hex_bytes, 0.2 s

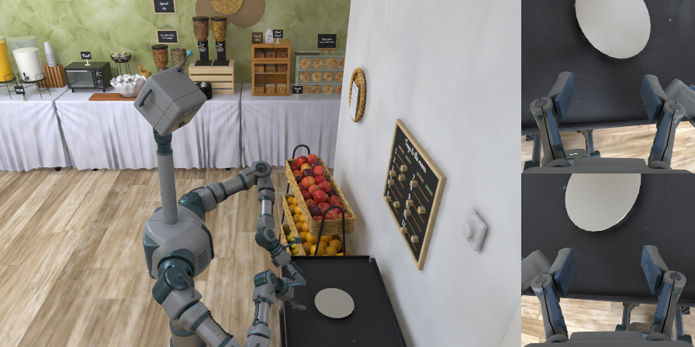R 160 1219 1149, 65 70 30, 0 39 -92, 72. L 161 1218 1266, 65 70 -30, 0 -39 -92, 72. Base. Camera 1384, 0 50 87, 100 0 0

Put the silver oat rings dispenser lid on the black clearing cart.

7FC7F77EF80080080040D7ED80F80280080080040D800800800
